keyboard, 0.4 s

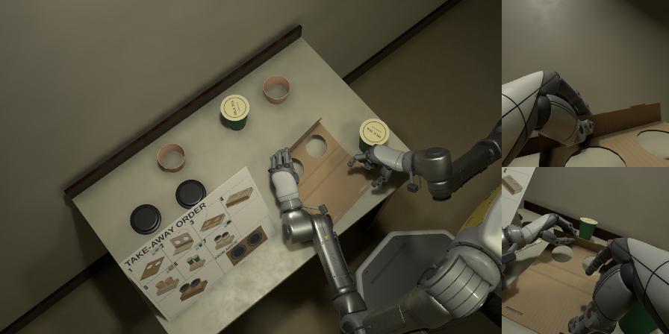R 291 1674 587, -41 90 -16, -73 -22 65, 49, tips 11 6 134, 16 96 135, 7 47 80, -11 43 71. L 69 1695 657, 1 44 90, 40 82 -41, 0, tips 18 -47 132, 22 -64 135, 6 -56 135, -11 -52 130. Base. Camera 1785, -2 94 34, 100 2 0

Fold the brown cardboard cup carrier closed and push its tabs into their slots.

R> d11 f23 s6 k9 e13 j2 L> thumb -2 1 0
